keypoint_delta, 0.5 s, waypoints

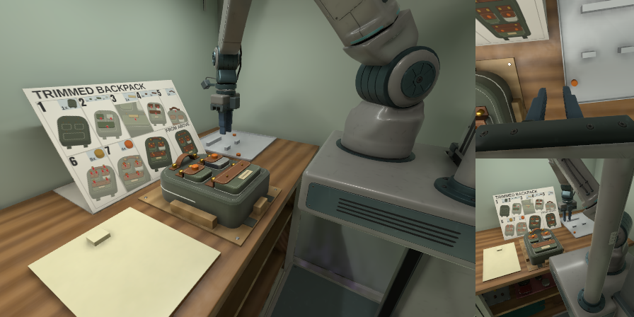R -37 209 724, 0 100 0, 49 0 87, 26. Base. Camera 324, 1 40 92, 100 -3 0

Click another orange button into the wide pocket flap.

R520537694499499501499499501 B500500500
